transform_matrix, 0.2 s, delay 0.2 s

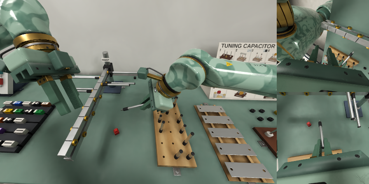R 455 79 130, 4 52 -85, 92 32 23, 9. L 310 219 247, -39 -52 -76, 86 10 -50, 28. Base. Head 17 43. Camera 213 24 432, 70 22 -68, 29 -96 0
right matrix: -0.394 0.918 0.036 0.455 0.790 0.319 0.523 0.079 0.469 0.235 -0.852 0.130; gripper: 0.009
left matrix: -0.339 0.858 -0.386 0.310 0.850 0.104 -0.516 0.219 -0.402 -0.503 -0.765 0.247; gripper: 0.028
base: 0.000 0.000 0.000
head: 0.299 0.750

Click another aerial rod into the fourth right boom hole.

right matrix: -0.372 0.927 -0.042 0.479 0.594 0.272 0.757 0.133 0.714 0.257 -0.652 0.121; gripper: 0.000
left matrix: -0.344 0.855 -0.388 0.309 0.845 0.102 -0.524 0.219 -0.409 -0.508 -0.758 0.247
